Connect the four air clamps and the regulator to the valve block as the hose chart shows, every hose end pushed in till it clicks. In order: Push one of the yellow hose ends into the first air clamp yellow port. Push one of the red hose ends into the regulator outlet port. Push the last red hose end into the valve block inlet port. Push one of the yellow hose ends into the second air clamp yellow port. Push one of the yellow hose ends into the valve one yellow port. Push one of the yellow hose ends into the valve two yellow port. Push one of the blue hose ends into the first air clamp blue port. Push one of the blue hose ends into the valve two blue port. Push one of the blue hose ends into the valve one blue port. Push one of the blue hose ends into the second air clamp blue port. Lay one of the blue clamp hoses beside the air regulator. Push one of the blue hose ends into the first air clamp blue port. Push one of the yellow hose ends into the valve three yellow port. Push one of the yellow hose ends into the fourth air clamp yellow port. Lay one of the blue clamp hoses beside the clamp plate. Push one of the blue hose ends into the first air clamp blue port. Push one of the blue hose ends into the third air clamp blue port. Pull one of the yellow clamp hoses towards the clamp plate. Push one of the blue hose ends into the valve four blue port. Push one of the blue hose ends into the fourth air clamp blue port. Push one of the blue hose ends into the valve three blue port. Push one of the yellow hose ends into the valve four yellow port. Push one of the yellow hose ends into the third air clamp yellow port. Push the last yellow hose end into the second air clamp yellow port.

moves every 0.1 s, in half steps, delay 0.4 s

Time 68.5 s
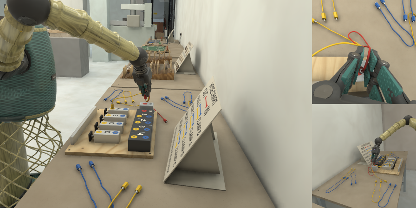C519 R492586561515583554596500472012e408489448

R499518502488500504500
R499516502492500502500
R501514498
R501514498
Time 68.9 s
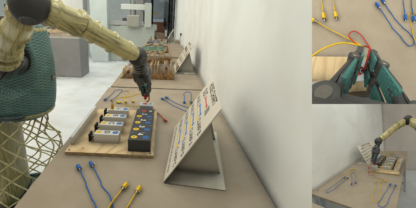C519 R491586561515584553596500472012e409489449

R501516503497500501500
R500520504495500501500
R500524504495500501500
R501528503497500501500
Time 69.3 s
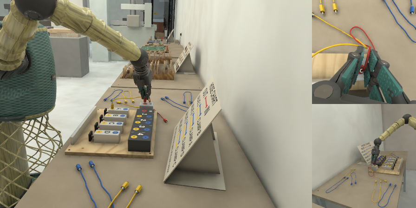C519 R491590560513587548596501472012e411486454

R499526497508500498500
R499516495516500496500
R499510497510500499500
R500506500499500502500
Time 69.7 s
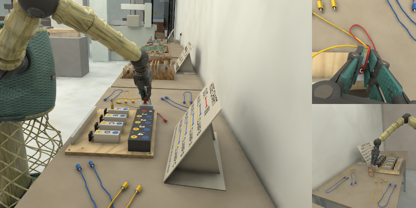C519 R492591561513589544596500472012e413484457

R500502504495500501500e504492509
R500498504495500501500e503496507
R501496503e502498504
hold
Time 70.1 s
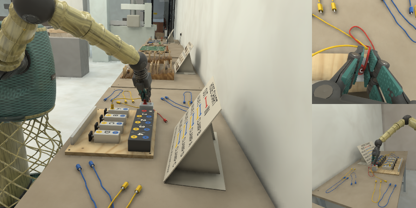C519 R491592560515585550596500472012e411488452

hold
R499494502
R499492502
hold
